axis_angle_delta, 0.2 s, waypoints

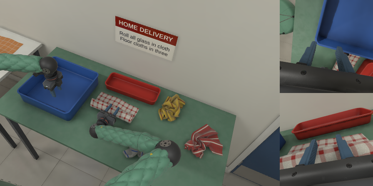R 834 -12 923, 99 5 -11, 5 -100 0, 44. L 658 260 1094, 0 0 -100, 99 14 0, 46. Camera 115 -472 2140, 58 24 -78, 47 -88 8

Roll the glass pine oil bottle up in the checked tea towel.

right position: -0.4 0.0 -0.8; rotation: -0.10 -0.84 -0.53 0.1
left position: 0.0 0.0 0.0
